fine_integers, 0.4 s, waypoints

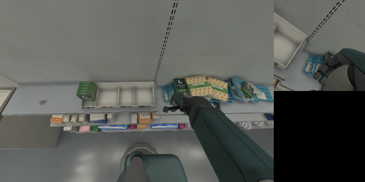R 133 429 353, -3 -14 -99, 20 97 -15, 25, tips 15 27 125, 21 66 125, 4 67 125. Base. Head 90 62. Camera -60 238 890, 0 47 -88, 100 0 0
13274,42853,35265,-3141,-31032,2293,2451,1469,2716,12468,2108,6630,12503,401,6702,12526,0,0,0,15693,10812

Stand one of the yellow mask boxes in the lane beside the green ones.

13291,42845,35281,-3143,-31035,2292,2425,1478,2719,12472,2105,6584,12502,404,6706,12522,12275,-32,-43,15673,10811
